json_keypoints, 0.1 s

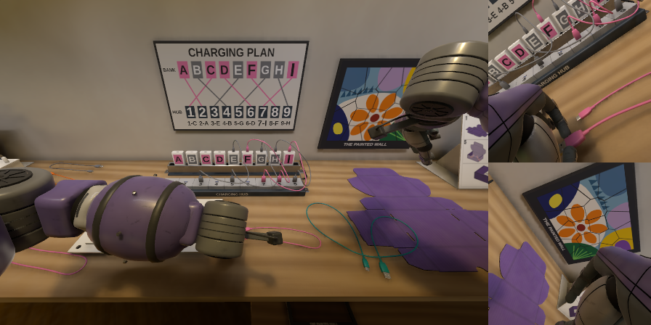R 530 -386 252, -8 -60 -80, 96 -26 10, 14, tips 15 26 125, 15 67 125, 6 44 74, -10 40 66. L 468 23 26, 0 0 -100, -100 -7 0, 4, tips 17 -34 106, 19 -60 107, 6 -45 63, -10 -42 56. Base. Head 0 33. Camera 200 0 441, 84 0 -54, 0 -100 0
{"right": {"points": [539.2, -314.4, 347.4, 513.3, -381.5, 249.8, 546.4, -390.6, 253.4], "thumb": [15.3, 26.0, 124.6], "index": [15.4, 67.5, 125.4], "middle": [6.3, 43.6, 74.4], "ring": [-9.9, 39.9, 66.4]}, "left": {"points": [468.0, 23.1, 146.3, 455.7, 22.2, 26.4, 479.4, 24.0, 26.3], "thumb": [17.4, -33.8, 106.0], "index": [19.0, -60.1, 107.3], "middle": [6.2, -45.1, 62.7], "ring": [-9.9, -42.2, 56.2]}, "base": [0.0, 0.0, 0.000], "head": [-0.001, 0.571]}

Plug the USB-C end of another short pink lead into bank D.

{"right": {"points": [539.2, -314.1, 347.3, 513.2, -381.3, 249.8, 546.3, -390.4, 253.3], "thumb": [15.1, 26.2, 124.3], "index": [15.3, 67.6, 125.4], "middle": [6.3, 43.6, 74.0]}, "left": {"points": [468.3, 56.5, 160.9, 457.6, 55.9, 40.9, 477.6, 57.4, 40.8], "thumb": [18.5, -42.8, 101.7], "index": [19.7, -52.1, 103.4], "middle": [6.2, -44.8, 62.8], "ring": [-9.9, -41.4, 56.8]}, "base": [0.2, 0.2, 0.000]}
